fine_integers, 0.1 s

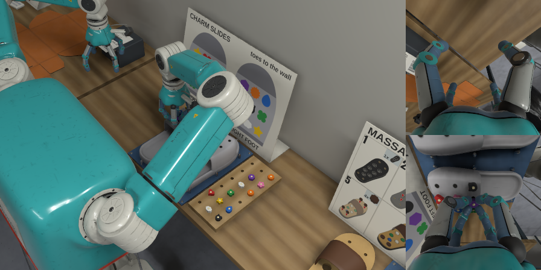R 395 50 106, 0 0 -100, -74 67 0, 13, tips 0 -13 123, 14 0 123, 0 13 124, -13 0 123. L 346 350 157, -1 0 -100, 6 -100 0, 109, tips 0 61 123, 61 0 123, 0 -61 123, -61 0 123. Base. Camera -151 -773 1075, 42 54 -73, 78 -62 -1
39487,4986,10598,12743,-28662,4,1312,0,-1307,12321,1438,0,12268,0,1345,12371,-1272,0,12320,34608,35004,15671,-31381,-881,85,10856,0,6104,12305,6103,0,12301,0,-6092,12312,-6106,0,12298,0,0,0

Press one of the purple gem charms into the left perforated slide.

39464,5034,10518,12746,-28683,-7,2,0,-573,11931,479,0,11809,100,150,11774,-302,0,11845,34602,35016,15666,-31382,-883,86,10825,0,6080,12309,6111,0,12294,0,-6084,12310,-6114,0,12291,1,1,-3
